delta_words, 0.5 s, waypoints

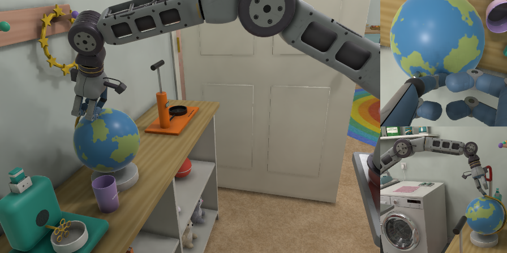R -295 303 771, -26 90 35, -23 29 -93, 0, tips 0 0 147, 18 11 108, -18 11 108, -18 -11 108. Camera 562, -3 43 90, 100 7 0

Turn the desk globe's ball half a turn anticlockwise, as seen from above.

R down 9 away 4t500499500i500500500m500500500r500500500
